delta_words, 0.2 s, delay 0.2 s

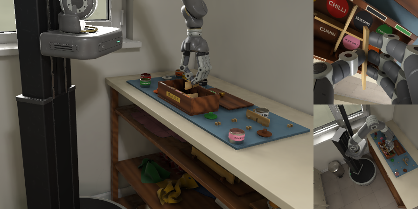R 171 384 1424, 6 99 -12, 83 -12 -55, 0, tips 0 -12 175, 30 10 177, 0 10 177, -30 10 177. Base. Camera 516, 1 33 94, 100 -4 0

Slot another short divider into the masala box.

R left 35 away 88 tipnear 1 cw 25 tipleft 1t500527485i500486494m500486493r500486494
